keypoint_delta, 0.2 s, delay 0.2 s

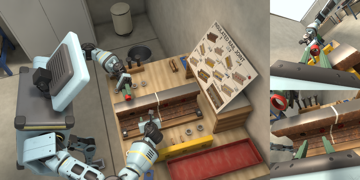R -71 1143 666, -18 58 79, 97 0 23, 48. L -165 1054 762, 25 0 -97, -49 86 -13, 31. Base. Camera 1316, -9 79 60, 99 12 0

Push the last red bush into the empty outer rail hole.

R433424505500500499500500499 L500500500506489502493513499 B500500500
